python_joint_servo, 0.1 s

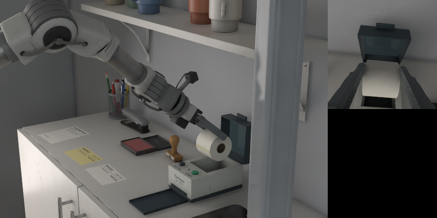R joints 113 58 35 82 64 -18 93, 0 -761 1022, 0 -78 -63, -100 0 0, 64. Torso joints 378. Camera -1090 57 1532, 81 -49 -31, -52 -85 -1
arm.servo_j([1.979, 1.006, 0.608, 1.432, 1.113, -0.308, 1.619])
arm.gripper.move(0.064)
torso.move(0.378)

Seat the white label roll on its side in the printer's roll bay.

arm.servo_j([1.989, 1.030, 0.628, 1.434, 1.053, -0.326, 1.657])
arm.gripper.move(0.056)
